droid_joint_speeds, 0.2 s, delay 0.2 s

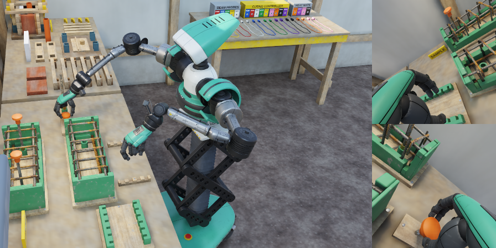R joints 106 57 -120 85 69 -40 49, 615 -348 97, 0 0 -100, 99 -12 0, 37, tips 16 20 124, 24 71 125, 6 72 125, -10 41 57, -22 41 52. L joints 88 82 -67 125 71 -78 47, 462 301 274, 0 0 -100, -100 -6 0, 41, tips 15 -19 125, 24 -74 125, 6 -74 126, -9 -40 65, -21 -39 60. Torso joints 268. Base. Camera 877 1527 1284, -38 -74 -55, -91 41 7

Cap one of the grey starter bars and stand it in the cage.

[0.46, 0.08, 0.06, 0.02, 0.38, -0.41, -0.36, 0.78, 0.005, 0.015, -0.006, -0.003, -0.010, -0.001, 0.001, -0.010, -0.004, 0.000, 0.006, -0.002, 0.000, 0.000, 0.000, 0.01, 0.00, 0.01, 0.00, 0.01, -0.01, 0.00, 0.58, 0.000, 0.000, 0.000, 0.000, 0.000, 0.000, 0.000, 0.000, 0.000, 0.000, 0.000, 0.000, 0.000, 0.000, 0.000, -0.003, 0.000, 0.000, 0.00]
